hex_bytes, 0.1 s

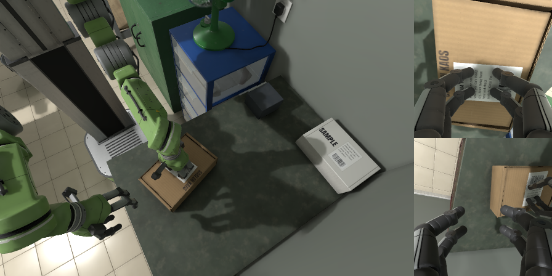R -228 618 50, 30 94 14, 60 -30 74, 55, tips 18 -36 147, 18 36 146, -18 36 147, -18 -36 147. L -88 710 209, 3 100 -3, -82 4 57, 28, tips 19 22 147, 18 -22 147, -18 -21 147, -18 20 147. Base. Camera 799, 2 91 42, 100 -2 0

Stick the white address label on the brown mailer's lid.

7FA8008058008008008FA8008008008008008008008008008008008007E67F574F8187ED81C8C380085B7F48007C480080079780180085F7F4800800800
